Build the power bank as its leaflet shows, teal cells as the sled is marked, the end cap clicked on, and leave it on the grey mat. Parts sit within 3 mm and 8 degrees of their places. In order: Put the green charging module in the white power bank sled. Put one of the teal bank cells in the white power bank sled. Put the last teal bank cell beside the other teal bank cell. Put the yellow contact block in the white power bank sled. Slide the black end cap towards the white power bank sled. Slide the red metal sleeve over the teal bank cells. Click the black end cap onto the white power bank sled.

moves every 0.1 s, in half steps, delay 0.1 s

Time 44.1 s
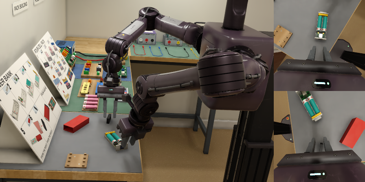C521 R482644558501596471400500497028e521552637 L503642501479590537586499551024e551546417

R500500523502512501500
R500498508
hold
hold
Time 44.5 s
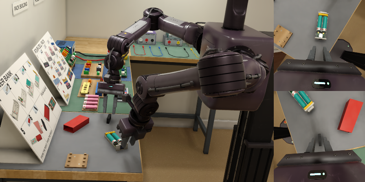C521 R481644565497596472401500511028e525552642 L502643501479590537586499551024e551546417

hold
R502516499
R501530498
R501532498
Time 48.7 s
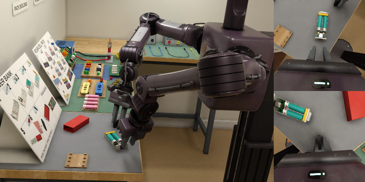C521 R490652555483596477419500559025e521558638 L502643501479590537586499551024e551546417

R502476501 L490514528498506501500e467522514
R502466501 L493510523e473520513
R485466502498498501540e504480501 L496504515500502500500
R457480504495494503540
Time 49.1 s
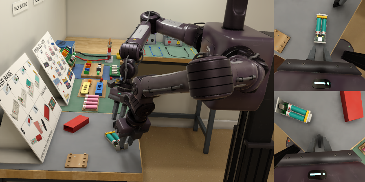C521 R490647556483596477419500559025e522556639 L500645506480591537587500548024e545549420

R425492508493490504540
R397500510490488506540
R385500511490486507527
R384500513489486509500
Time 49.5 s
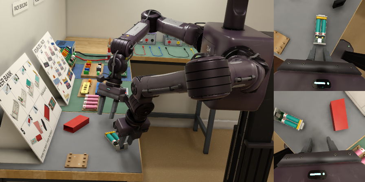C521 R475644557483594471415501553058e522555639 L500645506480591537588500548024e545549420

R408500509490488507500
R442500506495492505500
R475500501497496503500
R494498500
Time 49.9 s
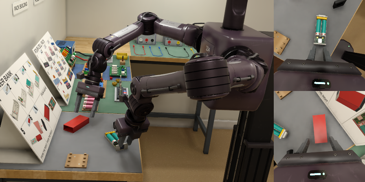C521 R454645559482591463411500545070e518557635 L500646506480591537588500548024e545549420

hold
hold
hold
hold
hold
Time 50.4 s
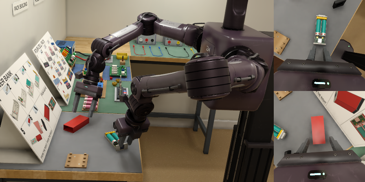C521 R453645559481591462411500545070e518557634 L500645506480591537588500548024e545549420

hold
L502498501
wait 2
R502516499 L501504504e493510502
R502530499 L498508506e491518504
R504532499 L499518504e491520502
R504524501 L501524502e491522504
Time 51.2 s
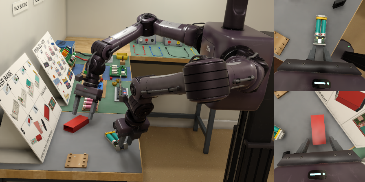C521 R453648558481591462411500545070e518559634 L500646507480591537588500548024e544551420

R502514501e494502492 L501524502
R502508501 L501522502
L501514502
hold
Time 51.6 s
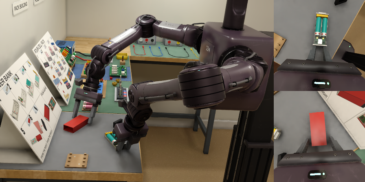C521 R453652558481591462411500545070e517560633 L499652508480591537588500548024e542555421

hold
L502498501
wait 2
R502498501500500500460
R502498501500500500460
R502498501500500500460
hold
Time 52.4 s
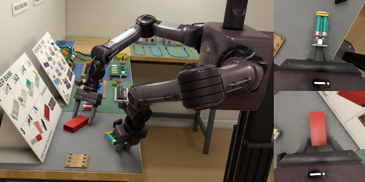C521 R453652558481591462411500545070e517560633 L499652508480591537588500548024e542555421

R502498501500500500460
R502498501500500500460
R502498499500500500490
R502498499500500500490
R504494501500500500490
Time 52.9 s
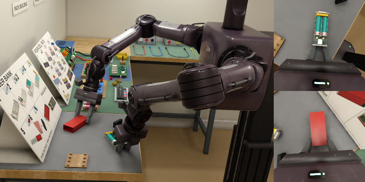C521 R453652558481591462411500545048e517560633 L499652508480591537588500548024e542555421

R504484501
R504468499500496500500
R509456498500490500500
R521460498500470500500
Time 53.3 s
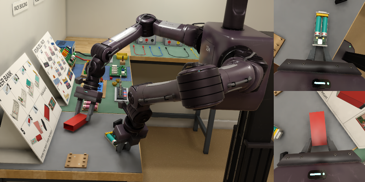C521 R453649558482591462410500544048e517558633 L499652508480591537588500548024e542555421

R538476496500444500500
R552492498500426500500
R558498500500416500500
R556500499500418500500
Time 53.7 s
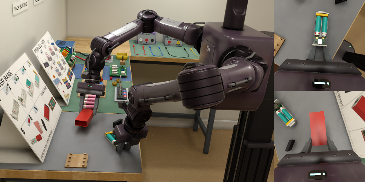C521 R461644558497591458400500508048e518554633 L499652508480591537588500548024e542555421

R552500500500428500500
R537508500500448500500
R520526502501472498500
R510534503501490498500
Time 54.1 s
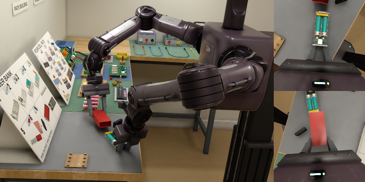C521 R471645558518591462410500456048e515550627 L499652508480591537588500548024e542555421

R504528501
R502516501
R502504501499500502500
hold
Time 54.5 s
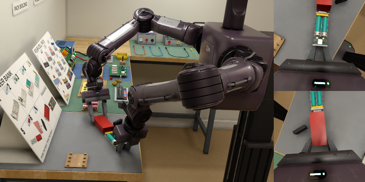C521 R472651558521591463412501452048e513552625 L499652508480591537588500548024e542555421

hold
hold
hold
hold
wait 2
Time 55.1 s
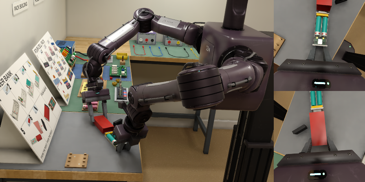C521 R472651558520591463412500452048e513552625 L499652508480591537588500548024e542555421

hold
R502500499
R505502497
R506506493
R507506490502502501500
R507504490
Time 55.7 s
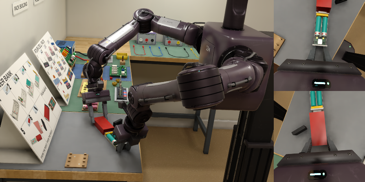C521 R472652557520591463412500452048e513553625 L499652508480591537588500548024e542555421

R508502488
R510500486
R513500483
R513500483
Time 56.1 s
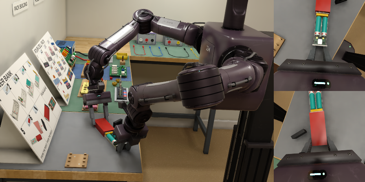C521 R474652554520591463412500453048e513553624 L499652508480591537588500548024e542555421

R511500484
R507500490
R506500493
hold
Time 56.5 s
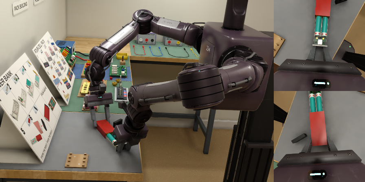C521 R475652551520591464412500453048e512554623 L499652508480591537588500548024e542555421

hold
hold
R506498493
R511498484
R519500468
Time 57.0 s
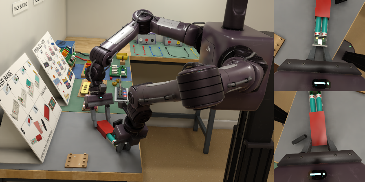C521 R476652550520591464412501453048e512554623 L499652508480591537588500548024e542555421

R526500453e490500478
R532500445
R533500443498500499500
R532500445
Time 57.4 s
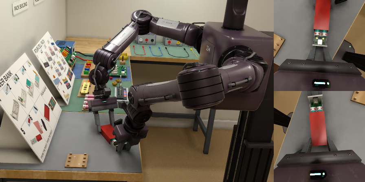C521 R482652540520591464412501453048e511554619 L499652508480591537588500548024e542555421

R531500449
R523500463
R513500477
R506500493
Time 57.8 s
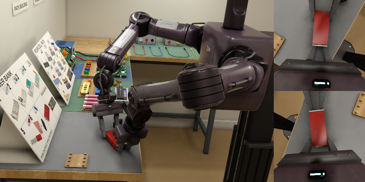C521 R487652530520591464412501453048e509555615 L499652508480591537588500548024e542555421

R502500501
hold
hold
R501500502498500499518
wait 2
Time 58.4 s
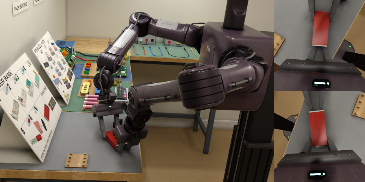C521 R487652530520591463412501453048e509555614 L499653507480591537588500548024e542555421

hold
hold
hold
R504492501
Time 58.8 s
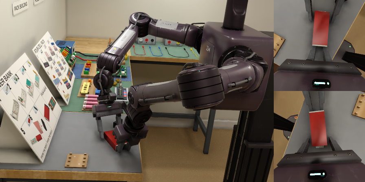C521 R487653530521591463412501453066e509556614 L499652508480591537588500548024e542555421

R504484501
R501472502
R501458502
R501460504501510502504
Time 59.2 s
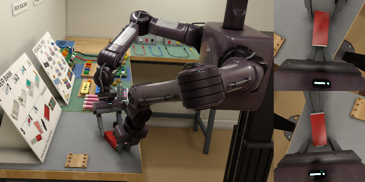C521 R487648530520591463412500453066e509554615 L499652508480591537588500548024e542555421

R499478510507528504500
R498494520513548504500
R499500527518566503500
R499500533520578502500
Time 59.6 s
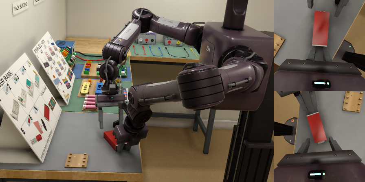C521 R486644533508594466402501478066e511552619 L499652508480591537588500548024e542555421

R500500535523582500500e499494496
R502500536522582496500e495492482
R505500535521582491500
R505500535520582489500
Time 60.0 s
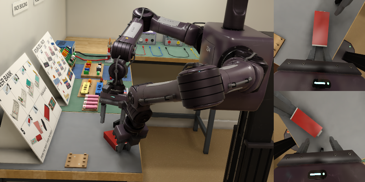C521 R486645540493598482408501539070e511551620 L499652508480591537588500548024e542555421

R507500535518582487500
R509500534517582484500e492486471
R512500532514582481500e496468470
R510498532510582480500e499480483
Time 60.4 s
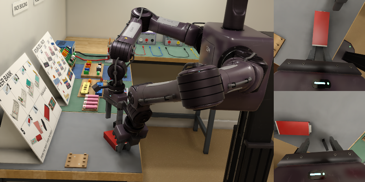C521 R487645548499600499448501585070e510550615 L499652508480591537588500548024e542555421

R510498530506582479500e502490501
R513498529502582478500e504504516
R511498526500580477500e506520531
R511502526496578478500e511528543
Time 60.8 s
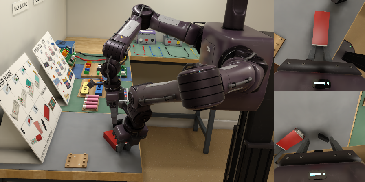C521 R489645554515599498508500600070e510547615 L499652508480591537588500548024e542555421

R510504524493576481500
R510504517494560486500
R506502510494538490500
R503500503497518495500
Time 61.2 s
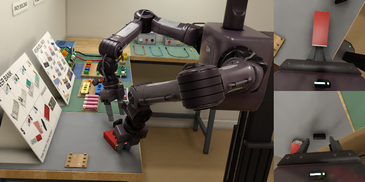C521 R491645558524596484555500584070e514553626 L499652508480591537588500548024e542555421

hold
hold
R502500501500500500500
hold
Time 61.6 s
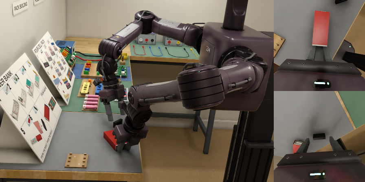C521 R491646558524595483559500581070e515555628 L499652508480591537588500548024e542555421

R501508502
R501524502 L503498497
R502530501 L504500495
R502526501 L504500495
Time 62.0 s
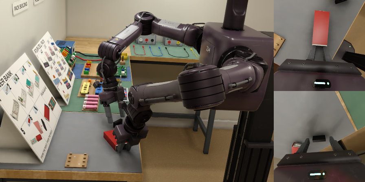C521 R490649558525595482559500581070e514556628 L499652507480591537588500548024e542555421

R502520501
R502512501499500502500 L502498499
hold
hold
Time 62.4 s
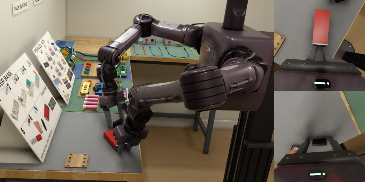C521 R490653558524595482559500581070e514558627 L499652507480591537588500548024e543555421

R502500501
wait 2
R504498501500500500460
R504498501500500500460
R501498502500500500460
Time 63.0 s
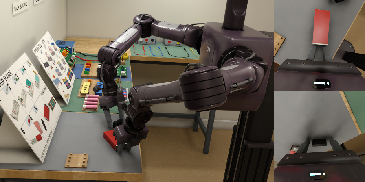C521 R490653558524595482559500581070e514559627 L499652507480591537588500548024e543555421

hold
hold
R502500501500500500460
R502500501500500500460
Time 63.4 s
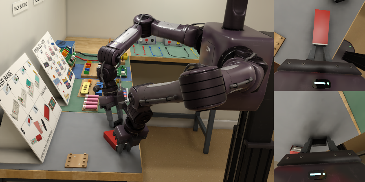C521 R490653558524595482559500581048e514559627 L499652507480591537588500548024e543555421

R502500501500500500490
R502492501500500500490
R504482501502500501490
R498468491499506502500
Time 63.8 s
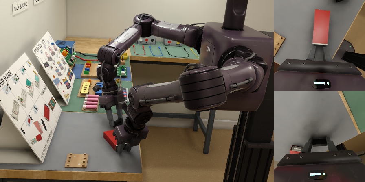C521 R490652558524595483559500581048e514558627 L499653507480591537588500548024e543555421

R491458474499516502500
R475462447500536500500
R459482416500558500500
R461506418500556500500e477520450
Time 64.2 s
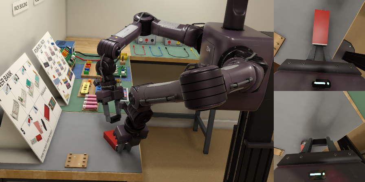C521 R486645550520596478574500567048e513557626 L500652507480591537588500548024e543555421

R475526447500536500500e484522462
R490534478500516500500e490520478
R499530496
R503516503
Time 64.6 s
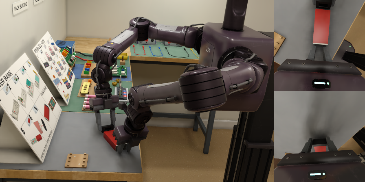C521 R481651539515596475587499548048e510561618 L499653506480591537588500548024e543556421

R503506503499500502500
hold
hold
hold
hold
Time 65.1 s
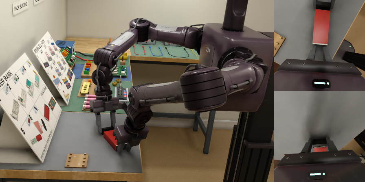C521 R481652540514596475588500548048e510562618 L499652507480591537588500548024e543556420

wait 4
R502500501
R502502499498500499500
R504504495
R504504493
R507500490
R510500488 L499498502
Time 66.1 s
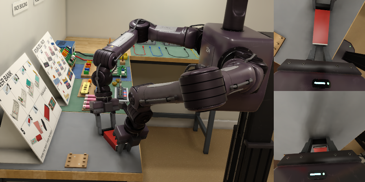C521 R482653539515595474588500548048e509563617 L499652507480591537588500548024e543556421

R513500485 L498498506
R513500485 L497500512
R514500481 L493498519
R514500479 L489494524
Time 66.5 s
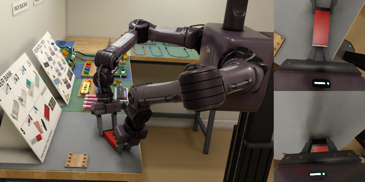C521 R483653536514596475588500548048e509563616 L499653507480591536588500548024e542556421

R515500475 L487492525
R515500475 L487492525
hold
hold
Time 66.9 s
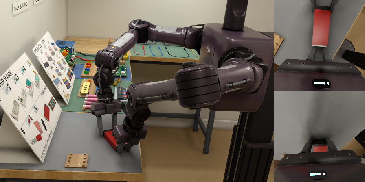C521 R483653536513596476588500548048e509563615 L499653507482592534588500548024e540555423

R514500481 L488492520
R510500488 L492492512
R506500493 L498492508
R504500501496500499518 L501494502
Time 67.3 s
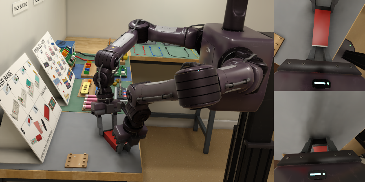C521 R483653536514596476588500548048e509563615 L499653507481592535588500548024e541555422

R502500501496500499500 L502496501
hold
hold
hold
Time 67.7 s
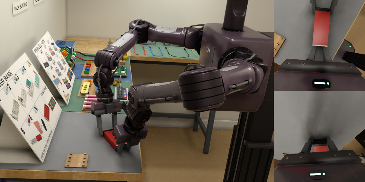C521 R483653536514596474588500548057e509564616 L499652507480591537588500548024e543556421

hold
R503496503
R503492503 L505498497
R501488502 L505498495
